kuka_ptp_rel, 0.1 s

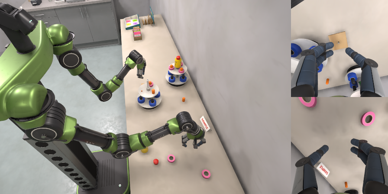R joints -4 31 83 -10 -77 -163, 697 -192 111, -4 2 -100, -97 23 4, 56, tips 0 -37 145, 12 36 146, -12 36 146. L joints 25 11 116 -23 -93 -151, 483 456 132, 0 0 -100, 47 88 0, 30, tips 0 24 145, 12 -23 147, -12 -23 147. Torso joints 646. Base. Camera 438 -641 1044, 3 68 -73, 99 -13 -7

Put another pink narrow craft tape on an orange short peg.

R: PTP_REL {A1 2.02, A2 1.06, A3 -2.60, A4 0.21, A5 1.87, A6 -0.34}
R: GRIP(56.5)
L: GRIP(30.0)
